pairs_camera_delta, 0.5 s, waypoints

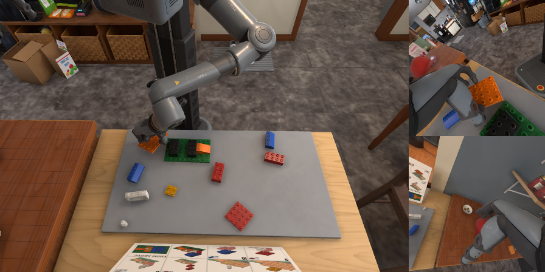R -415 -232 502, 2 58 81, -45 73 -51, 96, tips 17 -13 122, 29 106 123, 6 107 125, -18 107 121. L -183 12 838, 2 59 81, 94 28 -22, 35, tips 16 -12 112, 27 -80 113, 6 -45 64, -14 -43 57. Base. Camera 743, -2 -58 -81

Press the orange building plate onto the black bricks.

R: position x=+0 y=+0 z=+0 thumb thumb_x=+0 thumb_y=+0 thumb_z=+0 | L: position x=+58 y=-3 z=-24 rotation rx=+1.1 ry=+22.0 rz=+29.0 grip=-15 thumb thumb_x=+2 thumb_y=-11 thumb_z=-2 index index_x=-1 index_y=+12 index_z=-3 middle middle_x=+0 middle_y=+0 middle_z=+0 ring ring_x=+0 ring_y=+1 ring_z=+1 | base forward=+0 left=+0 turn_left=+0.0
